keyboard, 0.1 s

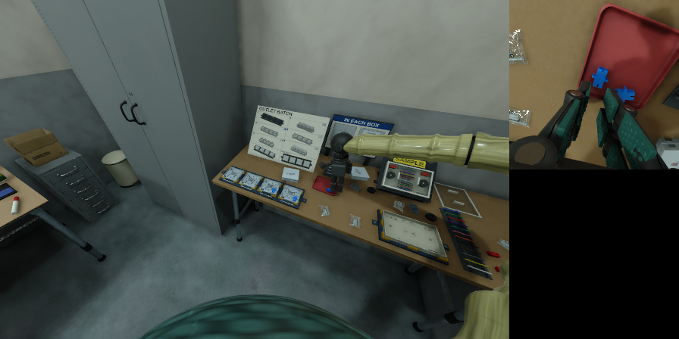R 395 589 569, 18 98 -10, 47 0 88, 20. Base. Camera 1436, 0 65 76, 100 0 0

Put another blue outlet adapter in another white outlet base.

> f5 e1
